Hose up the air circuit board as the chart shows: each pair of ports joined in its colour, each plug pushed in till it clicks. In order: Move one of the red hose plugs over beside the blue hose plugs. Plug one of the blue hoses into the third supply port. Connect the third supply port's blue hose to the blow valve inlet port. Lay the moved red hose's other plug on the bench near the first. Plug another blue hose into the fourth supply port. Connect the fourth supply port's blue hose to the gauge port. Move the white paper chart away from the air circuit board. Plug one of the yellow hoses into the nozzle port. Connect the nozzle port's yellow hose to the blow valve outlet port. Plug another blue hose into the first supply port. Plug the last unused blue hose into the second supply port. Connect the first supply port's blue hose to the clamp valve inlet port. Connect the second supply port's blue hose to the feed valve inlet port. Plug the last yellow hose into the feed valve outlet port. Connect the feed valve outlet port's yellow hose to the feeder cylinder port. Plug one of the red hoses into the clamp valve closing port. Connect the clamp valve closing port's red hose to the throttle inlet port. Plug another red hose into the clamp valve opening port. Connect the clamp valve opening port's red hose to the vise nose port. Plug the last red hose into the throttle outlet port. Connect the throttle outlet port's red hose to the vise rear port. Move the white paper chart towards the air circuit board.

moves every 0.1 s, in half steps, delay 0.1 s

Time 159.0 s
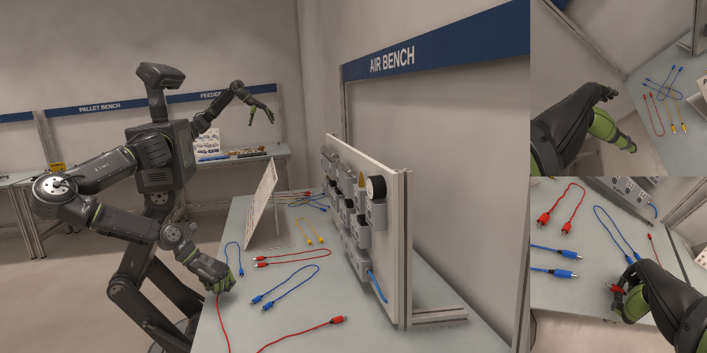C515 R453636448503600508598499480001t517535605i519557608m506545563r490543556l478542551e368545430 L491534669500600500400500498096t515512623i521394624m504394625r487393622l472396602e408529688

R500516484502484501500e525480484
R501516485502486500500e527484485
R502508489502492500500e520490491
Re509494496
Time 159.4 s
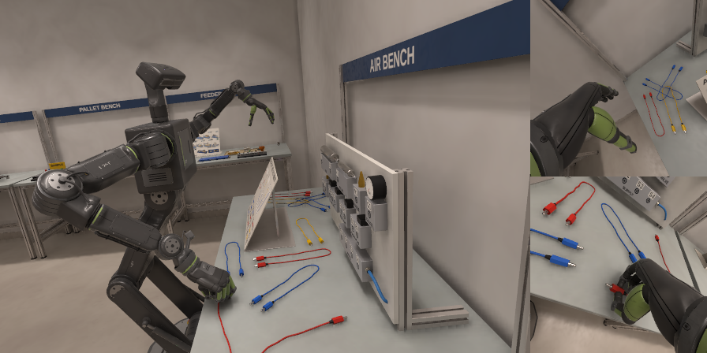C515 R453639444501599510600500491001t517535605i519557608m506545563r490543556l478542551e373542427 L491534669500600500400500498096t515512623i521394624m504394625r487393622l472396602e408529688

hold
R500500500
Rt502515493i503483489
R500500500t501505498i501494497
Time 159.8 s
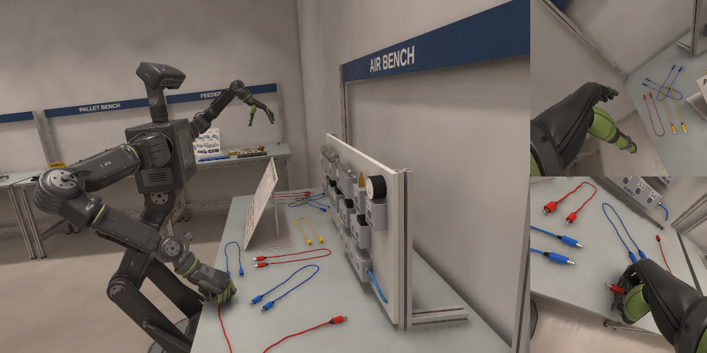C515 R453639444501599511600500491001t517535605i519557608m506545563r490543556l478542551e374541427 L491534669500600500400500498096t515512623i521394624m504394625r487393622l472396602e408530688

Rt500499500i500501500
Rt500497501i500503500
Rt500495501i500505500
Rt499491499i498510499m500499505r500498503l501498502
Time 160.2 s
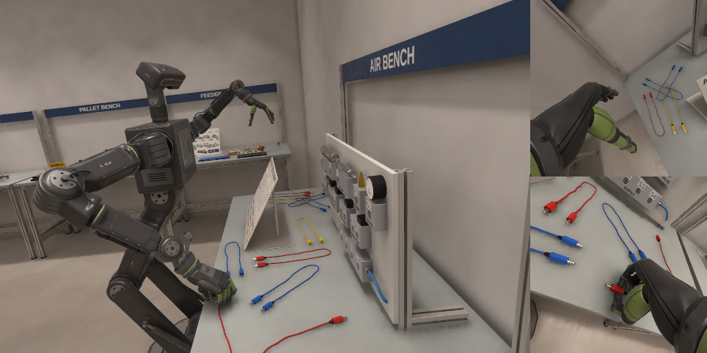C515 R453639444501599510600500491004t517533606i519559608m506545563r490543556l478542551e374541427 L491534669500600500400500498096t515512623i521394624m504394625r487393622l472396602e408530688

R500500500500498500500t499491500m500500506r500499503l501497503
Rt500496500i499505500m500500506r500498506l500498505
R500496500t501500501m500500506r500499503
R500486500m500499505l500500502
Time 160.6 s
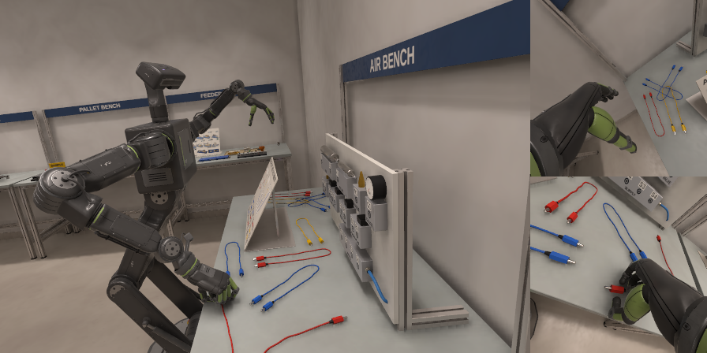C515 R453639444501599510600500492017t517525606i517568608m506545569r490541561l478539555e374541427 L491534669500600500400500498096t515512623i521394624m504394625r487393622l472396602e408530688

R500474500t500501500m500499504r500500502l501500502
R500460500
R500450502r500500502
R500466502r500500502l500500502
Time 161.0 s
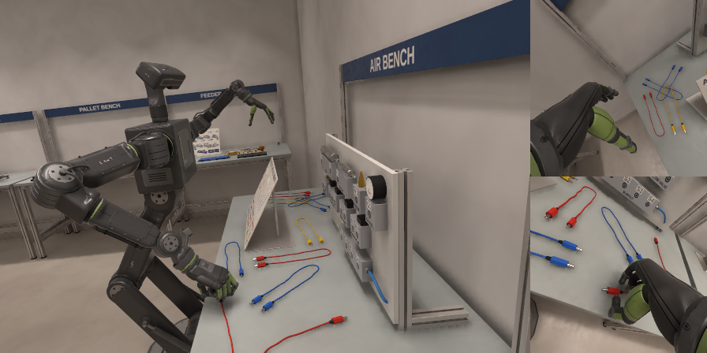C515 R453633444501599510600500492015t517526606i518568608m506544574r490541563l479539557e373534427 L491534669500600500400500498096t515512623i521394624m504394625r487393622l472396602e408530688

Rr500500502
R502498500r500500502
hold
R503498497500502500500t500499500i499501500r500499501
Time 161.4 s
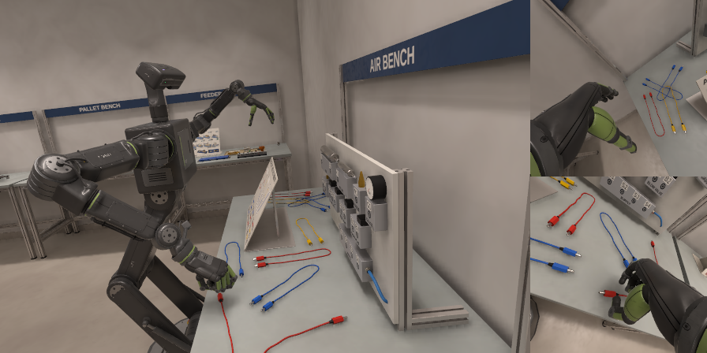C515 R453630444501599510600500492015t517526606i518568608m506544574r490541565l478539559e373533427 L491534669500600500400500498096t515512623i521394624m504394625r487393622l472396602e408530688

R520496487500508502500
R539492472502516501500e522510490
R564486458503530503500e532520488
R580480450505544503500e538528487
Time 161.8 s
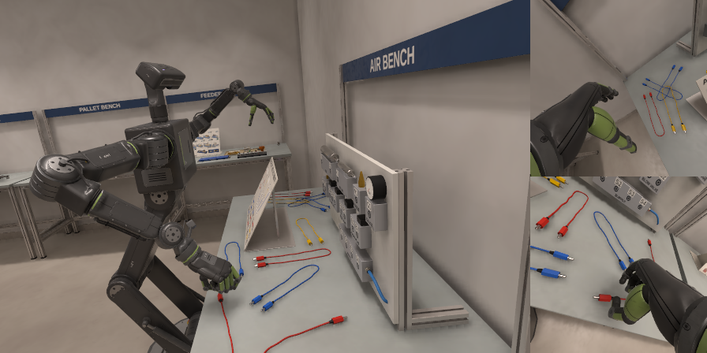C515 R458629440501599511599501483016t517525606i517569608m506544574r490540566l479539559e377535425 L491534669500600500400500498096t515512623i521394624m504394625r487393622l472396602e408530688

R579476454504552501500
R563476464504556499500
R544478477503558497500
R526480490501556498500e533504492
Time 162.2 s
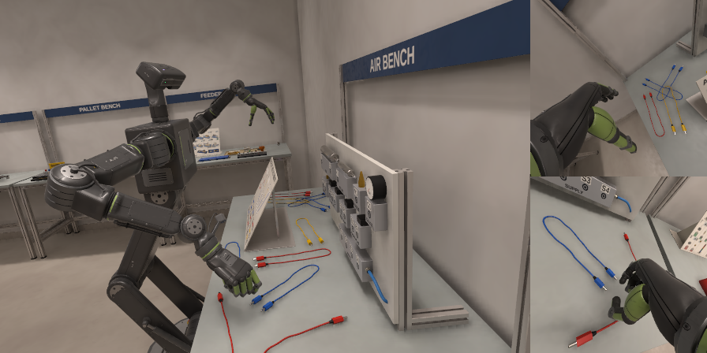C515 R474624431505599514585503447016t517525606i517569608m506544574r490540566l479539559e385541423 L491534669500600500400500498096t515512623i521394624m504394625r487393622l472396602e408530688

R514484499503556497500e543486490
R509488504506558499500e553480489
R504492507508556500500e553484491
R502492508511556502500e546488493
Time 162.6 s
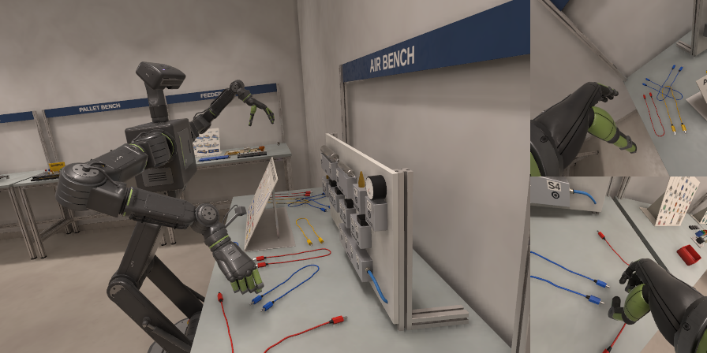C515 R477621431512598514555505417016t517525606i517569608m506544574r490540566l479539559e395537421 L491534669500600500400500498096t515512623i521394624m504394625r487393622l472396602e408529688

R500496508514556505500
R504496507515554505500
R506498507517554504500
R508498506518554506500
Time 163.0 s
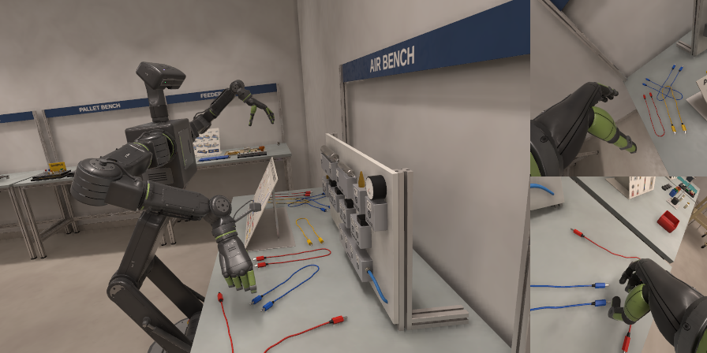C515 R478621433517597518518515403016t517525606i517569608m506544574r490540566l479539559e404537420 L491534669500600500400500498096t515512623i521394624m504394625r487393622l472396602e408530688

R511500503518554506500
R513502503518552506500
R514502505518552508500
R514502505516554508500
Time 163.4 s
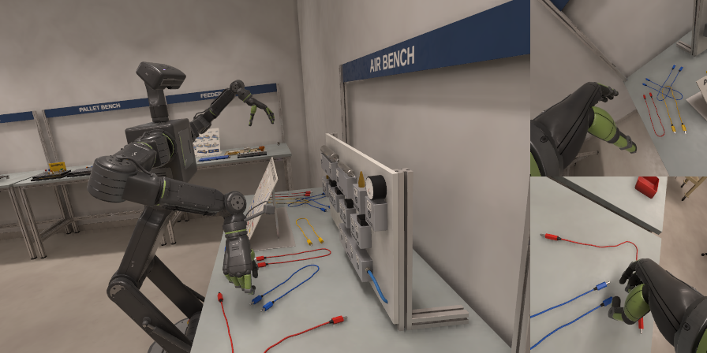C515 R481621434521595524478528407016t517525606i517569608m506544574r490540566l479539559e414536421 L491534669500600500400500498096t515512623i521394624m504394625r487393622l472396602e408530688

R515504503512554507500
R515504503510554508500
R514506505510554508500
R514506507508556508500e552494512
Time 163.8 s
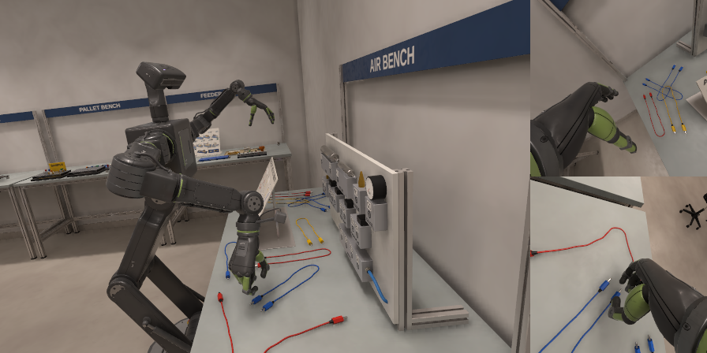C515 R484622435525594523441534427016t517525606i517569608m506544574r490540566l479539559e424536423 L491534669500600500400500498096t515512623i521394624m504394625r487393622l472396602e408530688

R512506507505556511500
R514504507501554512500
R511506510501554514500
R509506512499554515500
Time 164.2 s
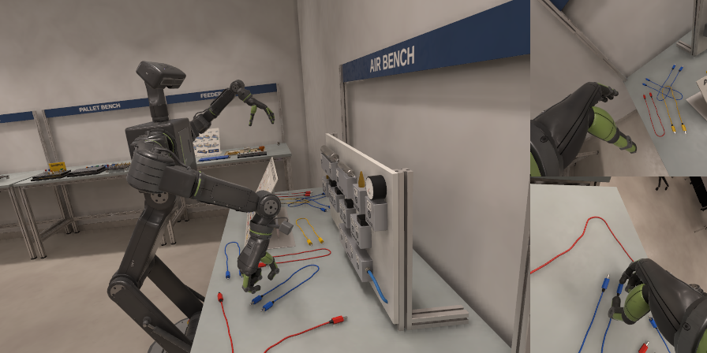C515 R487624436526595515414530458016t517525606i517569608m506544574r490540566l479539559e434535426 L491534669500600500400500498096t515512623i521394624m504394625r487393622l472396602e407529688

R505506513497554515500
R503508514498554517500
R502508516496554519500
R500510518496552519500e543510525
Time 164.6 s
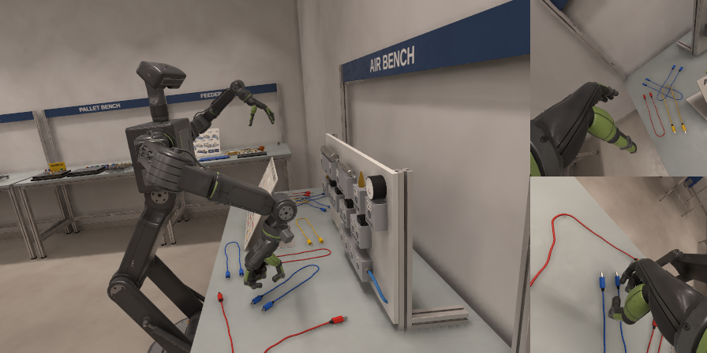C515 R489626439517598505402518496016t517525606i517569608m506544574r490540566l479539559e444538431 L491534669500600500400500498096t515512623i521394624m504394625r487393622l472396602e407529688

R496510519497552521500
R494510520497550523500
R490510519497544521500
R490512517496536519500
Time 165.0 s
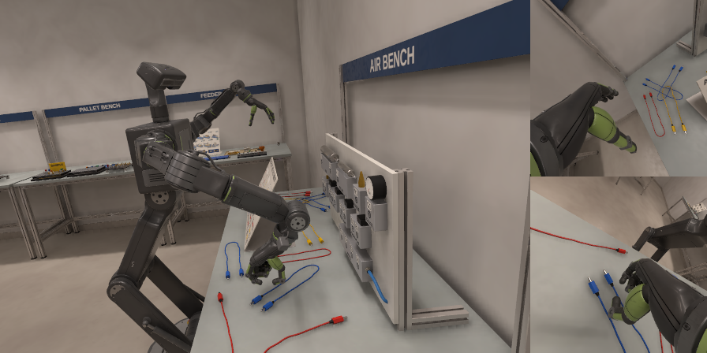C515 R488628443501600498406502533016t517525606i517569608m506544574r490540566l479539559e451541436 L491534669500600500400500498096t515512623i521394624m504394625r487393622l472396602e408530688

R493514512497526515500
R494516510500516508500
R495510503500508502500
R498502500500502500500
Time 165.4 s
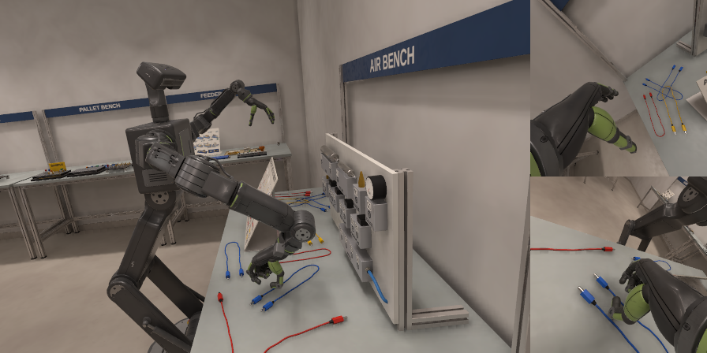C515 R486632445491600497413494549016t517525606i517569608m506544574r490540566l479539559e453545438 L491534669500600500400500498096t515512623i521394624m504394625r487393622l472396602e408530688

hold
hold
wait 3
R496498499
hold
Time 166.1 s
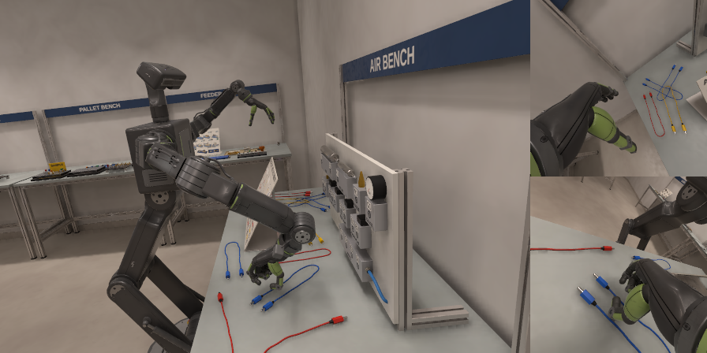C515 R486632445491600497413494549016t517525606i517569608m506544574r490540566l479539559e453545438 L491534669500600500400500498096t515512623i521394624m504394625r487393622l472396602e408530688

hold
hold
R491514496
R484530494498500499500
